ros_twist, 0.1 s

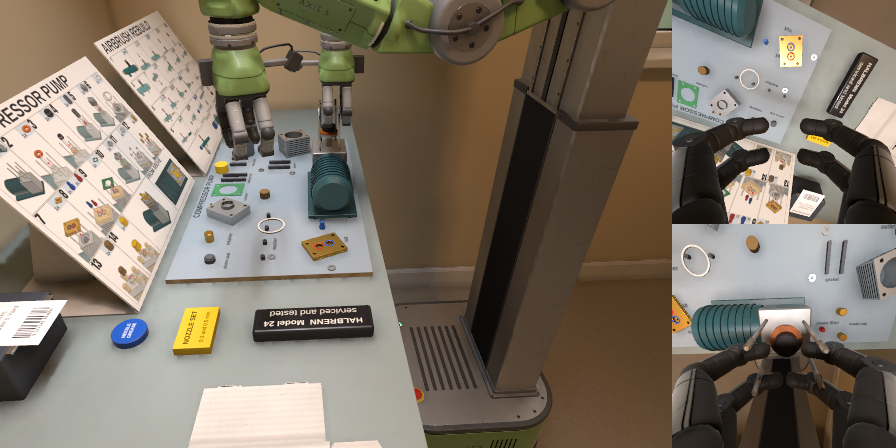R 344 -27 951, 0 0 -100, 0 -100 0, 29, tips 18 -21 130, 18 25 130, -18 9 131, -18 -9 131. L 489 239 1010, 0 0 -100, -34 94 -1, 30, tips 18 23 131, 18 -23 130, -18 -23 130, -18 23 130. Base. Camera 390 846 1278, -4 -83 -55, -100 5 0

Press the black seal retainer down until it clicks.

right_twist: {linear: {x: 0.001, y: -0.001, z: 0.008}, angular: {x: 0.00, y: 0.00, z: 0.00}}
right_gripper: {position: 0.040}
right_thumb: {thumb_x: 0.000, thumb_y: 0.019, thumb_z: 0.002}
right_index: {index_x: 0.000, index_y: 0.000, index_z: 0.000}
right_middle: {middle_x: 0.000, middle_y: 0.000, middle_z: 0.000}
right_ring: {ring_x: 0.000, ring_y: 0.000, ring_z: 0.000}
left_twist: {linear: {x: 0.000, y: 0.000, z: 0.000}, angular: {x: 0.00, y: 0.00, z: 0.00}}
left_gripper: {position: 0.030}
left_thumb: {thumb_x: 0.000, thumb_y: 0.000, thumb_z: 0.000}
left_index: {index_x: 0.000, index_y: 0.000, index_z: 0.000}
left_middle: {middle_x: 0.000, middle_y: 0.000, middle_z: 0.000}
left_ring: {ring_x: 0.000, ring_y: 0.000, ring_z: 0.000}
cmd_vel: {linear: {x: 0.000, y: 0.000}, angular: {z: 0.00}}
